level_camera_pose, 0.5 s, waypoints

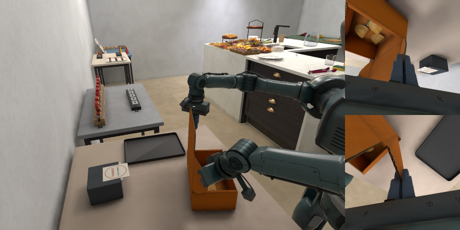R 84 469 845, -4 100 0, -89 -3 46, 2. L 88 471 506, -31 81 50, -87 -3 -49, 2. Base. Camera 657, -1 44 90, 100 3 0
R521617461496600500411497546002 L522618377469581550413497451002 B500500500

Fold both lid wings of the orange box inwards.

R527618457492600501435494575000 L528618381450578537436495423000
